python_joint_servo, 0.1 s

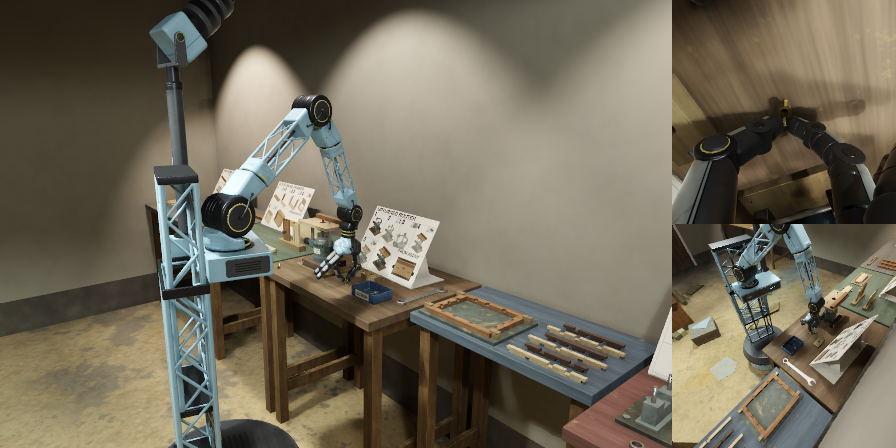R joints -23 44 1 115 4 24 -150, 578 239 865, -6 1 -100, -98 17 6, 0, tips 0 -12 176, 30 125 157, 0 11 178, -30 124 158. Torso joints 590. Base. Camera -189 -1561 1564, 36 90 -23, 93 -38 -1
arm.servo_j([-0.404, 0.775, 0.012, 2.001, 0.068, 0.421, -2.620])
arm.gripper.move(0.000)
arm.move_thumb(0.000, -0.012, 0.176)
arm.move_index(0.030, 0.125, 0.157)
arm.move_middle(0.000, 0.011, 0.178)
arm.move_ring(-0.030, 0.124, 0.158)
torso.move(0.590)
base.move(0.000, 0.000, 0.000)

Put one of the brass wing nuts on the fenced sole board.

arm.servo_j([-0.404, 0.770, 0.012, 2.002, 0.067, 0.424, -2.619])
arm.move_thumb(0.000, -0.004, 0.172)
arm.move_index(0.030, 0.117, 0.163)
arm.move_middle(0.000, -0.003, 0.172)
arm.move_ring(-0.030, 0.115, 0.165)
